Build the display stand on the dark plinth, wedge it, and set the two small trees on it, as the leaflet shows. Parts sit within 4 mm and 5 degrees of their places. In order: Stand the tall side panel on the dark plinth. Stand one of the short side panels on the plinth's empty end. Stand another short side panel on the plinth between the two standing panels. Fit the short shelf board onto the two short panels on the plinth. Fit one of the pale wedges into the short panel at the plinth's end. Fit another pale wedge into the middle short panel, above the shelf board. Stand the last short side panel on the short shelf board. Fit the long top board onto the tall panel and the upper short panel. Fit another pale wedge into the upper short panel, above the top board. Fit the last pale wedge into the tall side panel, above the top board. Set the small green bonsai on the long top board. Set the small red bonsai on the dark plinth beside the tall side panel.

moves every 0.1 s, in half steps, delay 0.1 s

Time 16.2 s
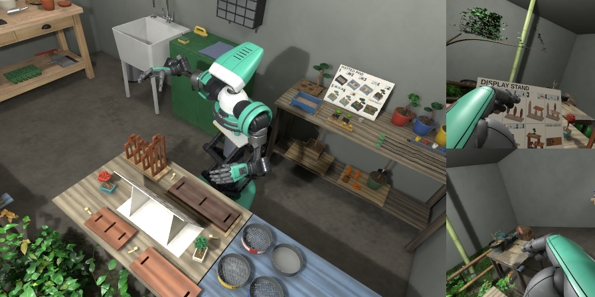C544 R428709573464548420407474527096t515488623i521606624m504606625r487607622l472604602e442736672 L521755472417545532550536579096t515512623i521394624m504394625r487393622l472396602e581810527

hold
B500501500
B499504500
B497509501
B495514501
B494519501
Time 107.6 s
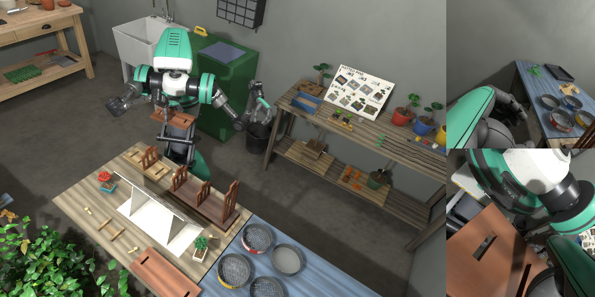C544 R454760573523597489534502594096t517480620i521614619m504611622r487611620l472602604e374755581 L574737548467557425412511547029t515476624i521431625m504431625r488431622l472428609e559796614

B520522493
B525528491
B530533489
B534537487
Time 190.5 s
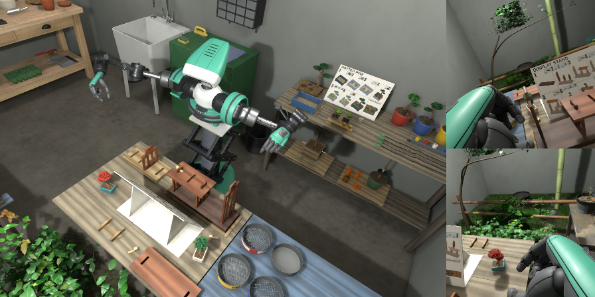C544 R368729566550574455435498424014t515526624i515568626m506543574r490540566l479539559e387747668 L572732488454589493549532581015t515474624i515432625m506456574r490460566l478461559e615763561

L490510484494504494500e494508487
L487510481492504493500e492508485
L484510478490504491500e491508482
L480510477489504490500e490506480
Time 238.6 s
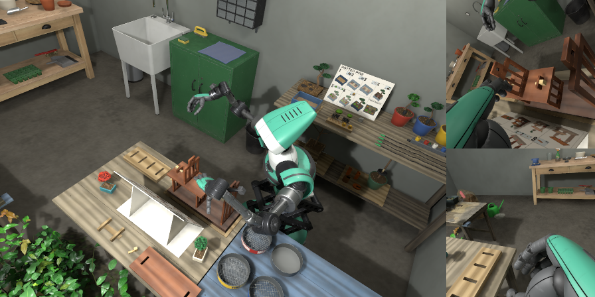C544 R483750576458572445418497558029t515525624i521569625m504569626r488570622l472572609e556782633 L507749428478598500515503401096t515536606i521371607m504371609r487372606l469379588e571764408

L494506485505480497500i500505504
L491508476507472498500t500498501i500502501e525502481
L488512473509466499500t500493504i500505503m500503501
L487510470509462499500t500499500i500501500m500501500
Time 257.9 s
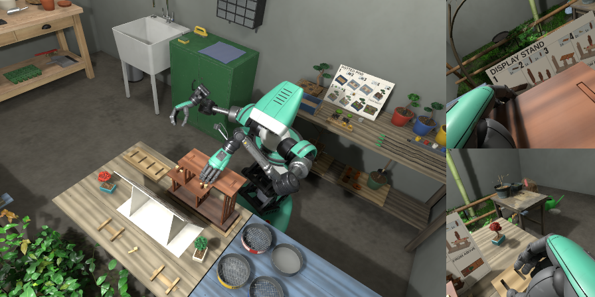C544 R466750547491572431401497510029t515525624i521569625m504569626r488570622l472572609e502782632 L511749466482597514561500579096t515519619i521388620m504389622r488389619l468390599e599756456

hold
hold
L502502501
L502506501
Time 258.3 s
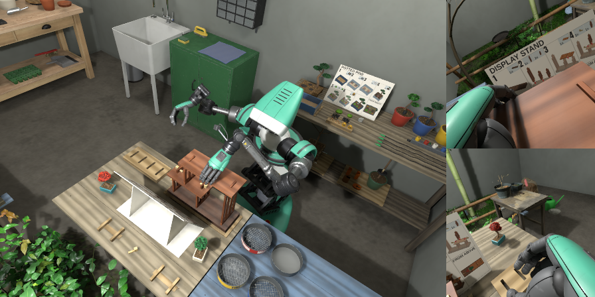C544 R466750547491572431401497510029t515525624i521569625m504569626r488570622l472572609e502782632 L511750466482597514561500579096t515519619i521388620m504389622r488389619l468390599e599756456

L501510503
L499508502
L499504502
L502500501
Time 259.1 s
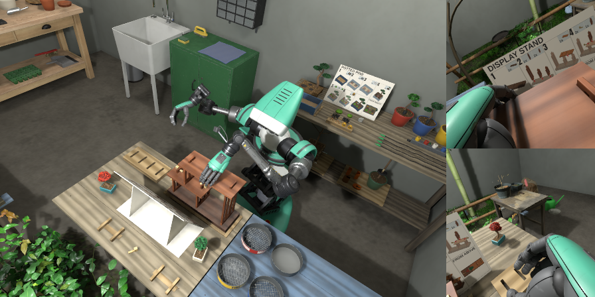C544 R466750547491572431401497510029t515525624i521569625m504569626r488570622l472572609e502782632 L511753466482597514561500579096t515519619i521388620m504389622r488389619l468390599e599758455

L501506503
L500506500
hold
L502500501
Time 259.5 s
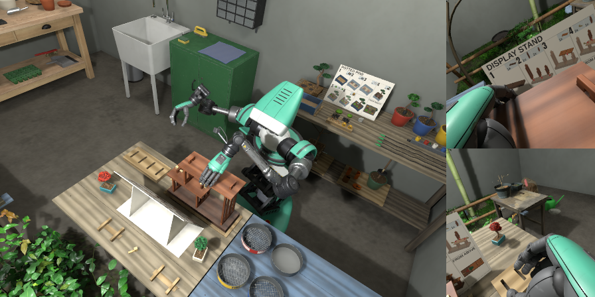C544 R466750547491572431401497510029t515525624i521569625m504569626r488570622l472572609e502782632 L511755466482597514561500579096t515519619i521388620m504389622r488389619l468390599e599759455

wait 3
Rt500496501i499506501m500496498r500499499
Rt500485502i498518502m500483486r500488493l502494499
Rt500472501i496529500m501477469r501474476l505478489
Rt500469498i495527498m502480459r502472456l507468471
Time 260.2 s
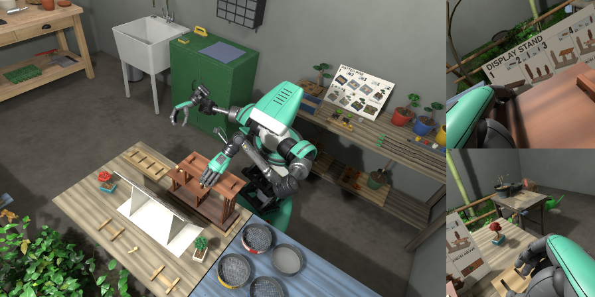C544 R466750547491572431401497510034t515520625i520576627m504563622r488566620l473570609e502782632 L511755466482597514561500579096t515519619i521388620m504389622r488389619l468390599e599759455

Rt500477496i496519496m501492468r501483458l505475460
Rm501498481r500496472l501490464
Rm500499492r501500490l500499479
Rm500499496
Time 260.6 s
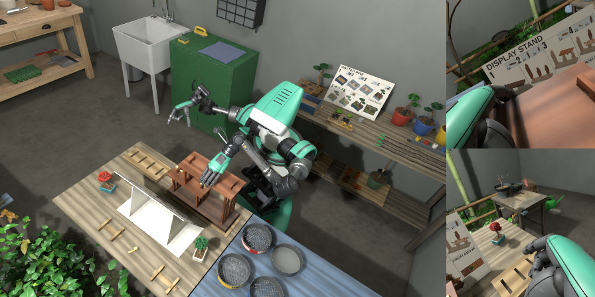C544 R466750547491572431401497510070t515489623i515604624m506544579r489539572l479538569e502782632 L511755466482597514561500579096t515519619i521388620m504388622r488389619l468390599e599759455

Ri500501500m500500498r501500498l501501497
hold
hold
Rr500501499
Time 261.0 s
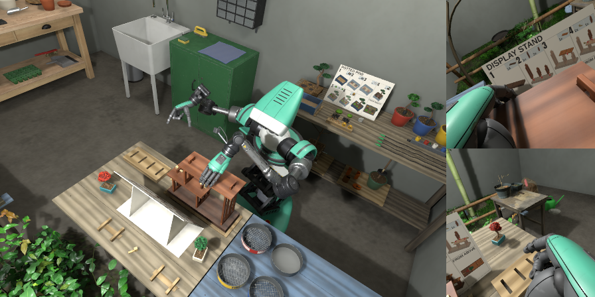C544 R466750547491572431401497510072t515488623i515606623m506544575r490539568l479539560e502782632 L511755466482597514561500579096t515519619i521388620m504388622r488388619l468390599e599759455

Rt500509502i500491502r500501498 Lt498488503i500507502m500506501r500504501
Rt500514502i500486502 Lt499496501i500502501m500502500r500501500
Rt500517501i500484501 Lt500501500i500499500m500499500r500499500
Rt500513500i500488500 Lt500502499i500499499m500499499r500499499l500498499
Rt500511500i500489500 Lt500502499i500499499m500499499r500499499l500497497
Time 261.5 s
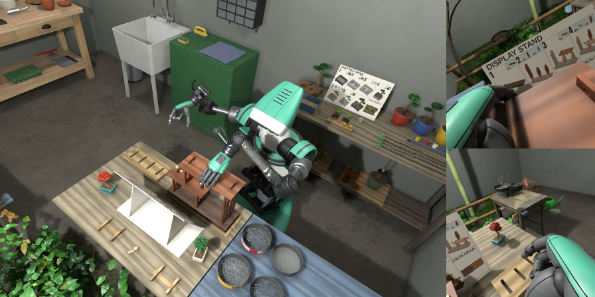C544 R466750547491572431401497510052t515501625i515592626m506544575r490540566l479540560e502782632 L511755466482597515561499579096t515519619i521386619m504387622r488387618l468390598e599759455

Rt500512500i500488500 Lt497502498i500498498m500498498r500498498
Rt500514500i500488500 Lt500505497i500494496m500494496r500493495l500494495
Rt500511500i500488500 Lt500509494i500491493m500490493r500489492l501491492
Rt500509500i500488500 Lt499507495i500493495l502493493
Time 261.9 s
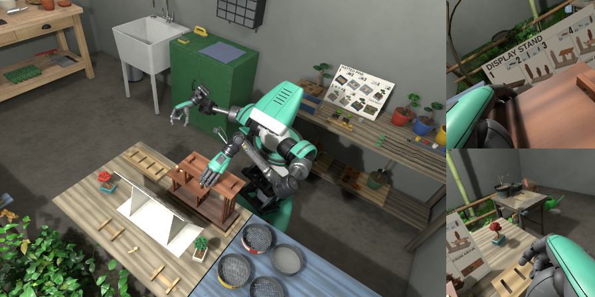C544 R466750547491572431401497510030t515516624i515578625m506544575r490540566l479540560e502782632 L511755466482597514561500579096t514523617i521383617m504384620r488384616l468386595e599759455

Rt500508500i500493500 L500500500t500505496
Rt500508500i499494500 Ll502499499
Rt500503500
Ri500498500 Lt501500500
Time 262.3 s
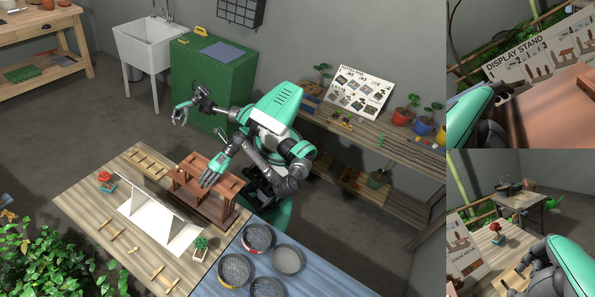C544 R466750547491572431401497510014t515526625i515567626m506544574r490540566l479540560e502782632 L511755466482597514561500579096t514531612i521376612m504376614r488375610l470381590e599759455

Rt500506498i501492498m500500499r500500499l500500499
Rt500502500i500499500m500500499r499500500l500499500
Rm500500501
R501504498m500500501
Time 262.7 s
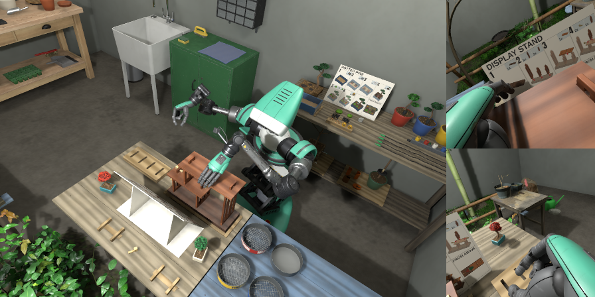C544 R466750547491572431401497510007t515531624i515562625m506544574r490540566l479539559e502782632 L511755466482597514561500579096t515531612i521376612m504376614r488375609l471379588e599759455

R501524490503504503500
R501550479507510504500
R502578467511514506500r501500500 L500498500
R503594459513518506500 L503494499
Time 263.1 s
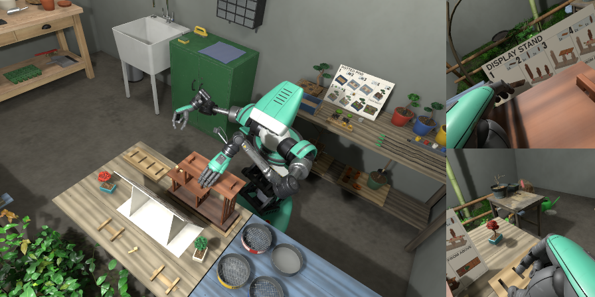C544 R466757545486574434401495515010t515529625i515564626m506544575r490540566l479539560e502783633 L511755466482597514561500579096t515531612i521376612m504376614r488375609l471379588e599759455

R502604456512518508500 L508474494
R502604456512520508500 L520454483501498503500
R504606455512520508500 L542454461501494504500e537482485
R505604453514520509500 L566468440499492508500e570488466
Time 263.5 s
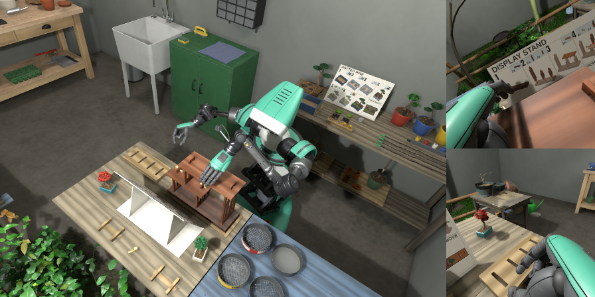C544 R466778536474578443404488527009t515529625i515564626m506544575r491540566l479539560e502789629 L514749464481597515560500580096t515531612i521376612m504376614r488375609l471379588e600757455

R503604453514518509500 L580478423501490509500e585498461
R502602454514518509500 L585480421501488511500e583508464
R502598461512518508500 L583482422501488511500e577514471
R501586465510516508500 L582482424501488509500
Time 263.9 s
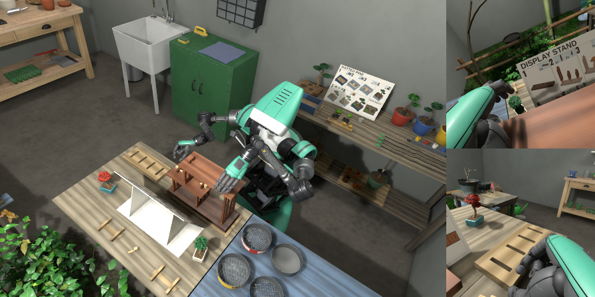C544 R466799527463581455410480537009t515529625i515564626m506544575r491540566l479539560e501798619 L529744449473595513554504584096t515531612i521376612m504376614r488375609l471379588e615756448

R501566471508512507500 L582482424501488509500
R501550477507508504500 L582484424499488508500
R502526488504506501500 L582482424499488510500
L583480422501488511500
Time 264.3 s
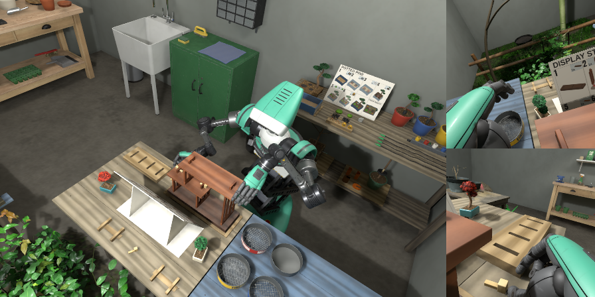C544 R466812522456582462414474543009t515529625i515564626m506544575r491540566l479539560e502804611 L546741433465593510546507588096t515531612i521376612m504376614r488375609l471379588e630760444

L583480422501488511500e570512498
R499498502e497492503 L582482424501488509500e565506502
L582482424499488508500
L582482424499488510500
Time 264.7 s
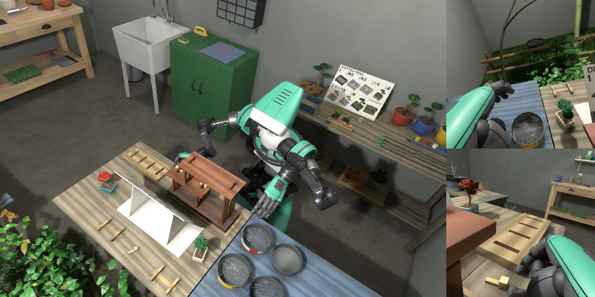C544 R466813522456582463414474544009t515529625i515564626m506544575r491540566l479539560e501804610 L562737417458590508538510592096t515531612i521376612m504376614r488375609l471379588e644763443

L583484422501486511500
L582482424501488511500
L580482423501488511500
L579482425499488510500
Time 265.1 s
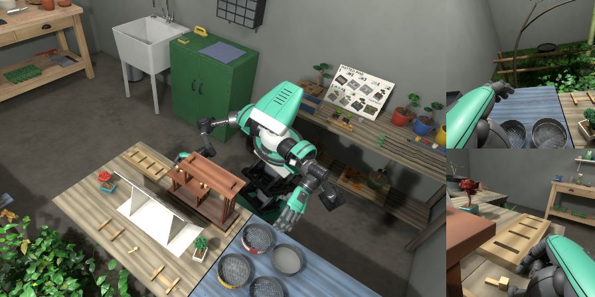C544 R466813522456582463414474544009t515529625i515564626m506544575r491540566l479539560e501804610 L579733401451587504529512595096t515531612i521376612m504376614r488375609l471379588e653764445

L576484430499488508500
L566486440499490508500
L552488452500492506500
L537490464499492504500e509492505
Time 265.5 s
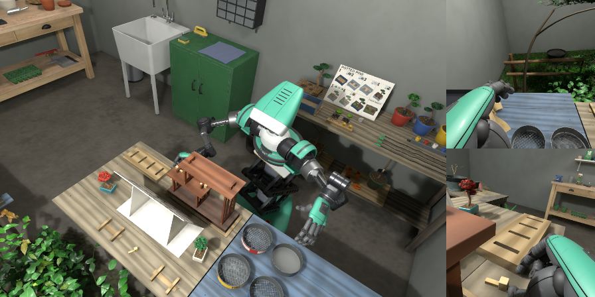C544 R466813522456582463414474544009t515529625i515564626m506544575r491540566l479539560e501804610 L593730387445584500521514597096t515531612i521376612m504376614r488375609l471379588e657764446

L521494482499496502500
L508498494
hold
hold
